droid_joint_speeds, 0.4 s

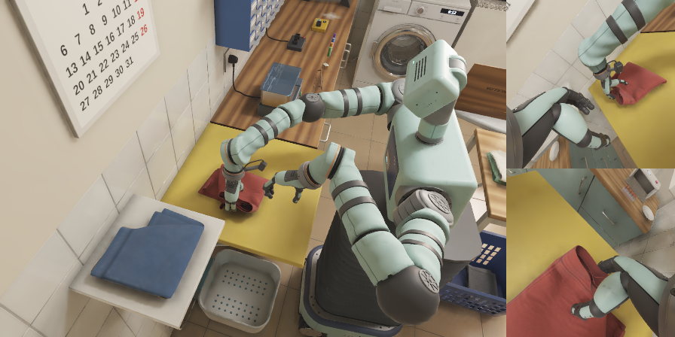R joints 102 5 -79 40 124 -89 2, 544 103 917, -8 -42 -90, 18 88 -43, 51, tips 13 8 104, 18 71 105, 4 71 105. L joints 123 93 -86 140 111 -85 95, 403 203 1103, 1 0 -100, -99 12 -1, 50, tips 13 -8 105, 18 -71 105, 4 -71 105. Torso joints 218. Base. Camera 410 744 1810, 9 -65 -75, -98 -19 4

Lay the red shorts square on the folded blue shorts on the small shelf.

[-0.03, 0.01, 0.05, 0.02, -0.04, 0.12, -0.06, 0.37, 0.000, 0.000, 0.000, 0.000, 0.000, 0.000, 0.000, 0.000, 0.000, 0.00, 0.00, 0.00, 0.00, 0.00, 0.00, 0.00, 0.38, 0.000, 0.000, 0.000, 0.000, 0.000, 0.000, 0.000, 0.000, 0.000, 0.000, 0.000, 0.000, 0.000]
